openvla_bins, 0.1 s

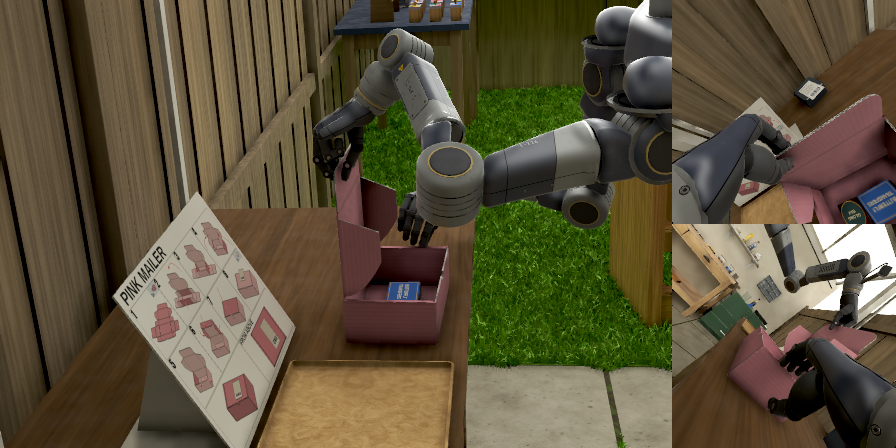R 163 41 1953, -33 90 -30, -9 -34 -93, 51, tips 15 14 125, 21 80 125, 4 80 125, -13 80 122, -28 81 109. L 6 -86 1713, 2 93 36, 98 5 -19, 0, tips 15 -39 123, 23 -50 125, 6 -51 124, -10 -42 56, -22 -41 51. Base. Camera 1595, -7 -93 -36

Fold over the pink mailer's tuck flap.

128 128 128 128 128 128 95 128 128 128 128 128 128 128 128 128 128 128 128 128 128 128 129 128 129 131 124 137 1 128 128 128 128 128 128 128 128 128 128 128 128 128 128 128 128 128 128
